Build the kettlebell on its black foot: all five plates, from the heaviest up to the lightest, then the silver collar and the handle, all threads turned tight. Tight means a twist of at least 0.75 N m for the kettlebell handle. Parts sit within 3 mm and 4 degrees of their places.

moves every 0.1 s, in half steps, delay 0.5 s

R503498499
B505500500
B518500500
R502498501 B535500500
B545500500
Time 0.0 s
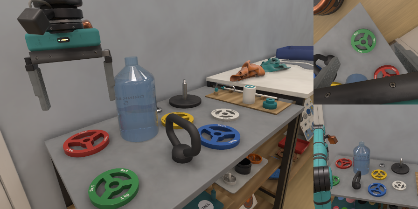C520 R459529339500600500403500477110

B546500500
B537500500
B521500500
hold
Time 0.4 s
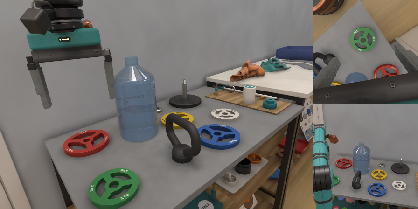C520 R457529349500600500403500477110

hold
hold
hold
hold
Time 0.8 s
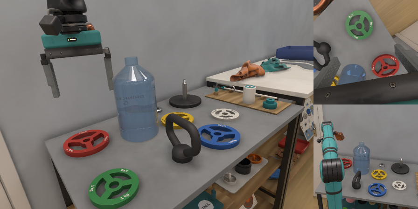C520 R454530362500600499403500477110

hold
R494506510500504500460
R481514526502510501460
R465528547502518501460
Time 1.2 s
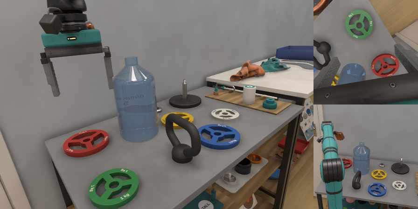C520 R454529361500600500403500477110

R452540565503524502461
R441552581504530500500
R432560593504534500500
R428566600504538500500
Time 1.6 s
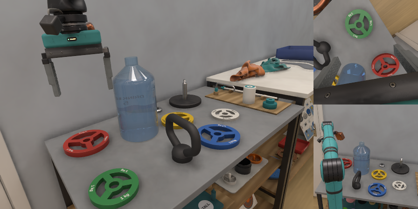C520 R453530362500600500402500479085

R425572600504538500500
R427576597506538501500
R428582595506538501500
R433588591506538501500
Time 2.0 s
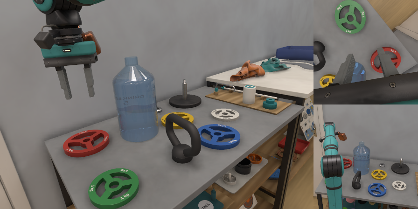C520 R444537373500600502400500493046

R436596586505540498500
R443606578505538498500
R450612568505538498500
R461612554504536500500
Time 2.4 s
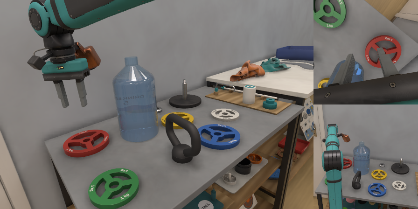C520 R432549389501600504401500514046

R473604540504532500500
R485586523504526500500
R493566512503518499500
R498540503
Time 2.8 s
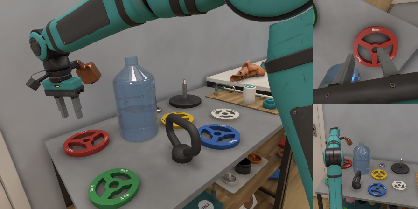C520 R422566402503600506406501534046

hold
R501504498502502501500
hold
hold
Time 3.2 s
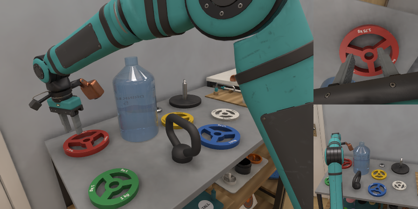C520 R419582407504600507413500549046

hold
hold
hold
R503494499
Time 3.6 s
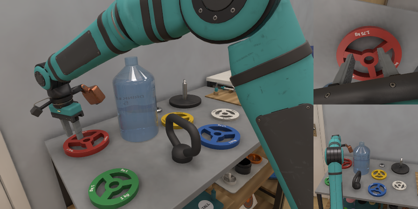C520 R418584407504600508414500550046

hold
hold
R504494497
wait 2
R503496499
hold
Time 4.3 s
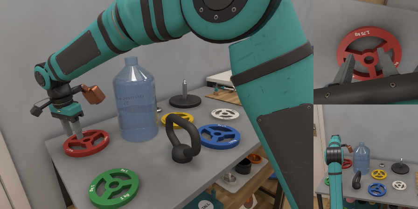C520 R418583407504600508414500550046

R503504499
R501518498
R500534500
R498550499498500499500
R500554500
R501550498
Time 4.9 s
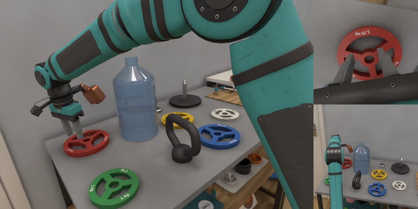C520 R419583407504600508414500550046

R501540498
R501528498
R501518498
R503510499
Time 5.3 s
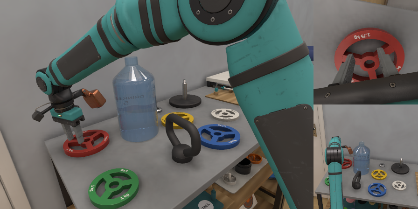C520 R418590407505600507414500550046

R503502499
hold
hold
R501498498502500501530
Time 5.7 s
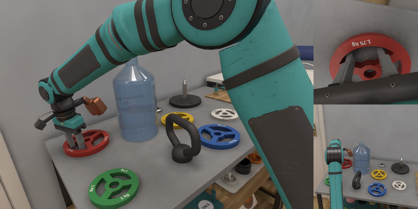C520 R418596407505600507414501550046

hold
hold
R501492498
R501474498
R503450499
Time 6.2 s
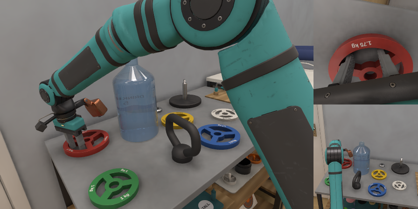C520 R418597407505600507414501550047

R503414499503502499500
R504378500
R506354501506504497500
R505342503506504497500
R508334507506504497500
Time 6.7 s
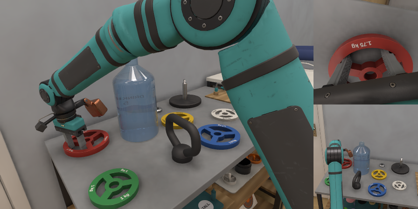C520 R418595407504600506414501550060

R511330509505504498500
R515330511505504498500
R519330515505506498500
R524330518
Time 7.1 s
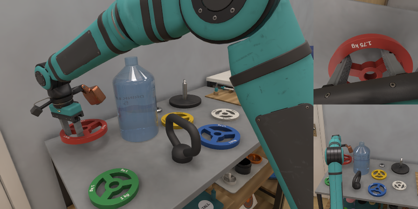C520 R418578407505600507415501552060

R530332524505504498500
R538336530505504498500
R546342537504504497500
R558350548503506499500
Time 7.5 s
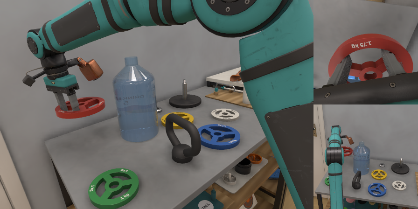C520 R420554409505600507416501555060

R570362560
R585382573505506498500
R600404584
R608434593505506498500
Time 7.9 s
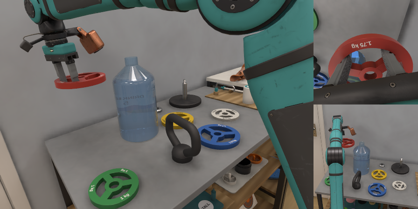C520 R426528414506600507418501557060

R615458597
R620478602504506497500
R621486602
R620490604506506497500
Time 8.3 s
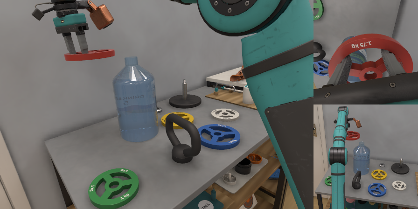C520 R438512425506600507420500560060

R620494604506506497500
R620498604506506497500
R621502602505506496500
R621506602505506496500
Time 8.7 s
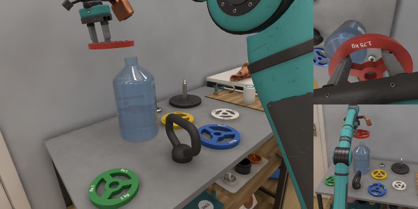C520 R454510439505600506421500562060

R621510602505508496500
R619516603
R620522602505506496500
R618530601505506496500
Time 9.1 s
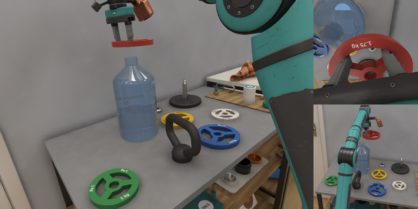C520 R472511456505600506423500564060

R616538600505506496500
R614546596506506497500
R608554593506506497500
R602568587505506496500
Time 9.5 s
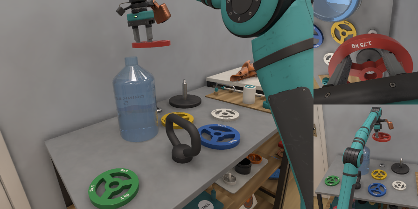C520 R492516474505600506425500566060

R595582581505508496500
R583598569
R571608558505506496500
R552606543505506496500
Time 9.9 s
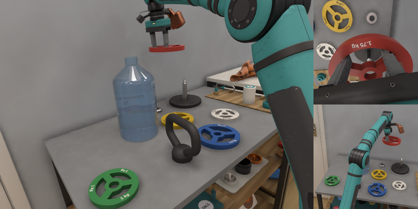C520 R507523487505600506427499568060

R537598528
R521584516505504496500
R514566508505504496500
R507540504
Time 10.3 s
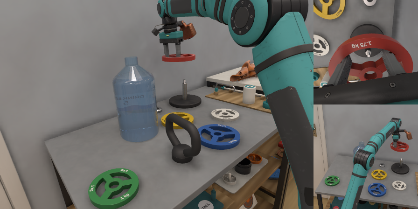C520 R520539499505600506429499571060

R504516500
hold
hold
hold
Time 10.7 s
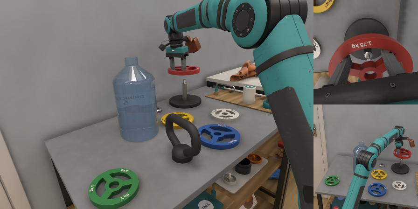C520 R525557503505600506431499572060

hold
hold
hold
R500506500503500495500
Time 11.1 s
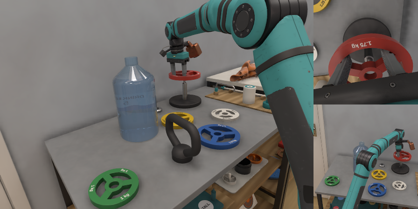C520 R525559503506600506431499573060

R500526500
R500544500
R501548498503500495500
R503548499504500493500
R502552497
R503568499
R501582498
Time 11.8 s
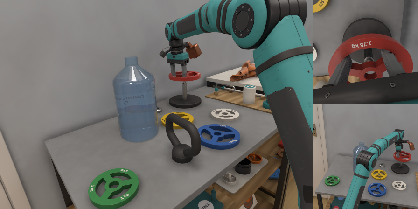C520 R525564504506600506431500573060

R503576499
R503564499
R501546498
R501530498
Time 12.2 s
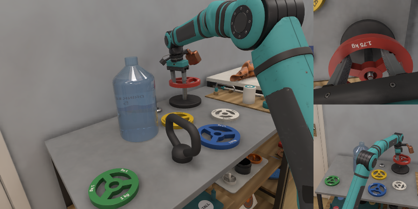C520 R525572504507600506431501573060

R501518498
R501508498
hold
hold
